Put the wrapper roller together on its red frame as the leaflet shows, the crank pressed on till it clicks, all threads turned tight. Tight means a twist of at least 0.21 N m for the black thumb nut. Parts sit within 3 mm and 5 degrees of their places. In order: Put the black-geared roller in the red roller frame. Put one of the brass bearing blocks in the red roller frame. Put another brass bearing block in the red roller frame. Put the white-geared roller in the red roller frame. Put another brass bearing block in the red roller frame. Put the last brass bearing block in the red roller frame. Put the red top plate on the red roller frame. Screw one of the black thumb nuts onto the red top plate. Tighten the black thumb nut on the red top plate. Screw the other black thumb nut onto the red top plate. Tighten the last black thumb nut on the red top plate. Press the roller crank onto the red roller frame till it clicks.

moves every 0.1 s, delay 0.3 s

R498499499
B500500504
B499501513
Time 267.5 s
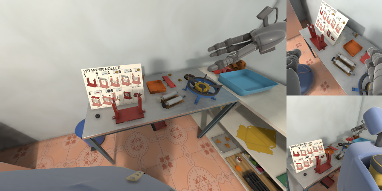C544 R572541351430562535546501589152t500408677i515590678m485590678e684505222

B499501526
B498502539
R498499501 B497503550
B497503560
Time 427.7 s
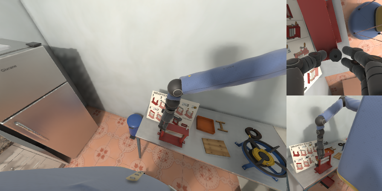C544 R540666343500600499444499417035t500471677i515528679m485528678e632528325

R497499499500453500500
R497499499500453500500e495491501
R498499499500453501500
R498499498500452501500e496490499
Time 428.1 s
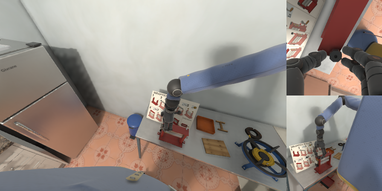C544 R540666343500600499513499401035t500471677i515528679m485528678e629523326

R498499498500452500500
R497499498500452500500
R497499498500453501500e495490500
R499498499500453501500
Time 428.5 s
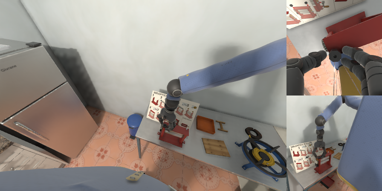C544 R539666342500600499576500435035t500471677i515528679m485528678e626518327

R499498499500452500500
R499499498500452500500e494491500
R499499498500453500500
R499499498500453500500t500509500i500490500m500491500e495490500
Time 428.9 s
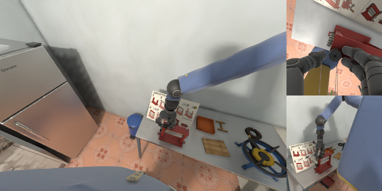C544 R539666342500600499600500502035t500471677i515528679m485528678e623513327

R499499498500452501500t500504499i500496499m500497499
R500499499500460501500t500502500m500498500
R499499499500478500500t500505500i500499500m500495500e499494499
Rt500504500i500499500m500496500
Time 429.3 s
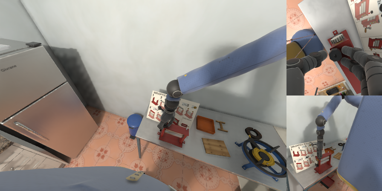C544 R539666341500600500574500568028t500474677i515524679m485525678e619509328

Rt500505500i500501500m500495500
Rt500506497i500495498m500495498
R499499500500508500500t500518492i500485495m500485494
R498499500500526500500t500529485i500476491m500476490
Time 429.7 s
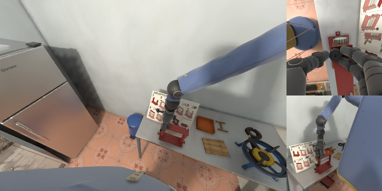C544 R539666341500600500551500586023t500477677i515523678m485522678e617506328

R498499501500542499500t500529486
R498499501500547499500t500523490i500483494m500483494e508512500
R498498501500548500500t500528487i500480492m500480492
R498498501500548500500t500531485i500478491m500478491e510511498
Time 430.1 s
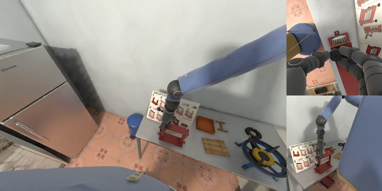C544 R539666341500600499578500562017t500480676i515520677m485519677e619509328

R499499501500548499500m500477490
R499499501500548499500
R500499501500548500500e509512497
R500499501501548500500
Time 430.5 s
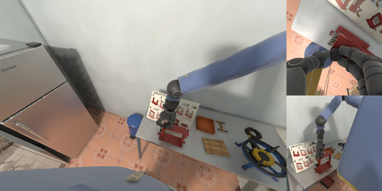C544 R539667342500600499600500504017t500480676i515520677m485519677e622513328

R500499501500548499500
R501499501500548499500e508512498
R501499500500548499500
R501499500500548500500e510511496
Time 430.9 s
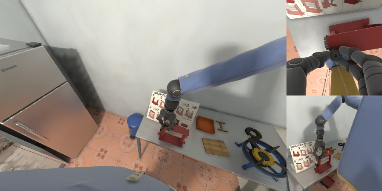C544 R539667342500600499571500429017t500480676i515520677m485519677e626519327

R501499500500548500500
R501499499500548499500
R501499499500548499500e506511498
R501499499500548499500
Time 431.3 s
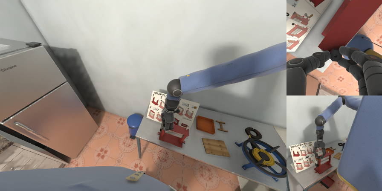C544 R539667343499600499505499400017t500480676i515520677m485519677e630524326

R501499498500547499500
R500499498500548499500e508510497
R500499498500548499500
R500499498500548499500
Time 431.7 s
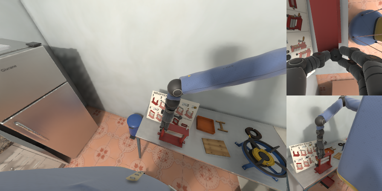C544 R540667343500600499438499422017t500480676i515520677m485519677e632529325

R499499498500547499500t500529485i500476490e506510498
R499499498500547499500
R499499498501548499500e505509498
R498498498501548500500
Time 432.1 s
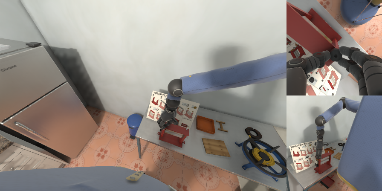C544 R540667342500600499403500475017t500480676i515520677m485519677e634532325

R498499498500548500500e505509497
R498499498500548499500
R498498499500548499500t500527487i500479491m500479491
R497498499500548500500t500512495i500490497m500490497e506510497
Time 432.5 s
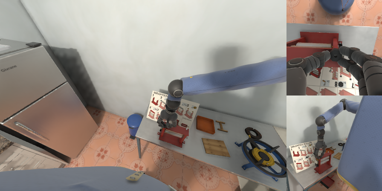C544 R540667342499600500416500554017t500480676i515520677m485519677e636536324

R497499499500548500500t500499500i500501500m500501500
R498499500500537500500t500499500i500502500m500502500
R498498500500518500500t500498500i500503500m500503500
Rt500498500i500504500m500504500
